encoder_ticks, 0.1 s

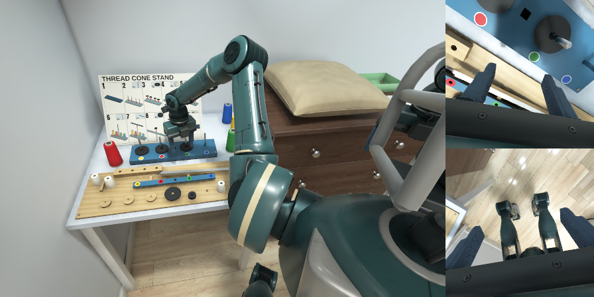R joints 123 19 -87 99 -57 98 -97, 352 -21 1063, 0 0 -100, 0 -100 0, 110. L joints 133 24 120 94 41 49 -26, 281 609 847, 0 0 -100, 88 -47 0, 66. Torso joints 282. Base. Camera -216 168 1417, 66 35 -66, 50 -87 4
3447,2268,1055,3180,1403,3158,947,110,3564,2322,3411,3122,2511,2607,1755,66,282,0,0,2048

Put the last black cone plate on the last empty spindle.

3448,2268,1055,3181,1403,3158,948,110,3644,2330,3385,3249,2494,2520,1612,66,282,0,0,2048
